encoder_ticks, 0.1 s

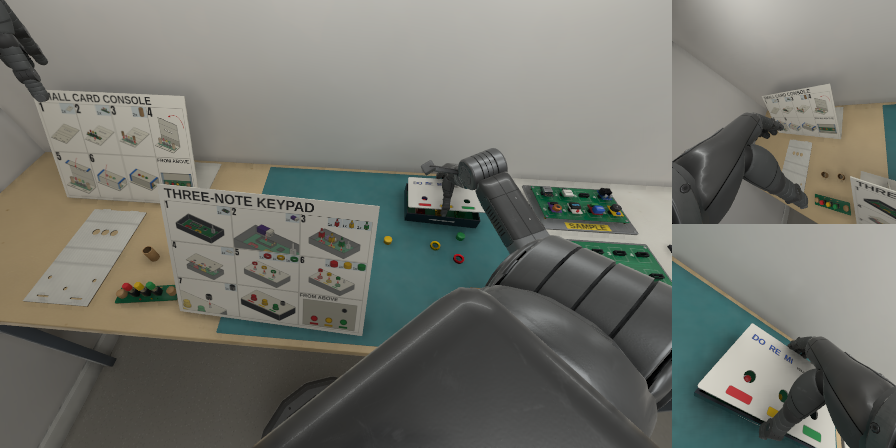R joints -16 40 32 101 26 -69 28, 331 -607 60, 1 -1 -100, 72 -69 2, 96, tips 15 -18 120, 21 114 120, 4 112 122, -12 113 119, -28 105 101. L joints 88 1 -33 65 27 -108 31, 602 59 467, 0 0 -100, -100 0 0, 96, tips 15 12 123, 21 -106 124, 4 -106 125, -13 -107 122, -28 -104 102. Torso joints 361. Base. Head -35 52. Camera 55 -46 643, 50 -35 -79, -57 -82 0
1870,2501,2414,3192,2346,1264,2364,96,15,-18,120,21,114,120,4,112,122,-12,113,119,-28,105,101,3051,2060,1674,2790,2354,814,2398,96,15,12,123,21,-106,124,4,-106,125,-13,-107,122,-28,-104,102,361,0,0,2048,1649,2643

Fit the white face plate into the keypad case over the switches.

1860,2484,2418,3195,2337,1299,2360,96,14,-15,120,21,110,121,4,110,123,-11,111,120,-28,105,102,3050,2060,1674,2790,2354,814,2398,96,15,12,123,21,-106,124,4,-106,125,-13,-107,122,-28,-104,102,361,0,0,2048,1649,2643
